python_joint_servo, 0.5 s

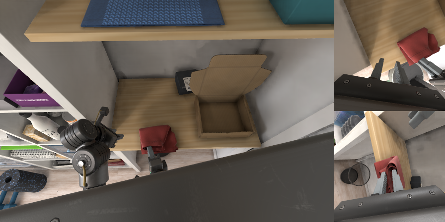R joints -10 3 -76 93 68 -14 -84, 333 16 32, 90 13 -42, 43 -8 90, 17. L joints -6 -9 -12 126 24 -103 -61, 413 135 108, 29 -31 -91, -73 -69 0, 32. Torso joints 860. Base. Head -13 60. Camera 134 -15 740, 47 -11 -87, -22 -98 0
right.servo_j([-0.180, 0.046, -1.331, 1.619, 1.194, -0.253, -1.460])
right.gripper.move(0.017)
left.servo_j([-0.105, -0.152, -0.201, 2.207, 0.427, -1.792, -1.061])
left.gripper.move(0.032)
torso.move(0.860)
base.move(0.000, 0.000, 0.000)
head.move(-0.222, 1.052)

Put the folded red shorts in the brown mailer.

right.servo_j([-0.226, 0.049, -1.353, 1.637, 1.222, -0.211, -1.481])
head.move(-0.220, 1.051)
